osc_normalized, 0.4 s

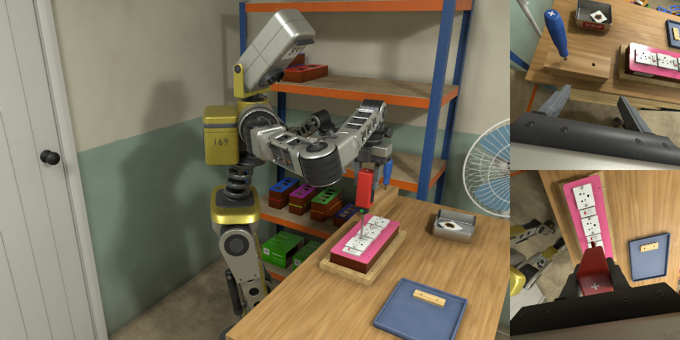R 342 -285 250, 1 0 -100, 77 -64 0, 42. L 397 71 164, 45 -42 -79, -68 -74 0, 86. Base. Camera -46 -1368 715, 6 93 -36, 100 -7 -1

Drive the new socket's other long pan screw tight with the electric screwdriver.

[0.000, 0.000, -0.004, 0.000, 0.000, 0.000, 0.42, 0.000, 0.000, 0.000, 0.000, 0.000, 0.000, -0.56, 0.000, 0.000, 0.000]
